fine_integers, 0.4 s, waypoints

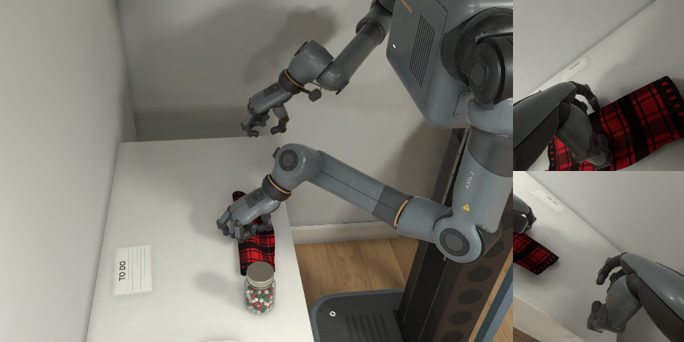R 371 -198 106, 1 -1 -100, 100 -1 1, 16, tips 17 24 108, 26 69 109, 6 44 75, -13 41 66. L 435 37 1, 0 0 -100, -97 -23 0, 27, tips 17 -17 108, 27 -76 109, 6 -43 75, -13 -40 67. Camera 507 854 857, -9 -77 -63, -99 10 1
37050,-19755,10629,22225,22025,-4,1598,1693,2382,10756,2596,6868,10875,560,4392,7509,-1314,4061,6648,43549,3684,114,24622,-19512,-45,2669,1706,-1653,10795,2664,-7603,10925,560,-4341,7516,-1311,-4032,6695

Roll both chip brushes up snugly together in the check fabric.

37050,-19751,10630,22226,22022,-5,1620,1700,2360,10758,2565,6878,10870,560,4380,7541,-1316,4061,6659,43544,3693,118,24622,-19510,-43,1773,1706,-2150,10796,2532,-6767,10923,560,-4343,7527,-1318,-4045,6712
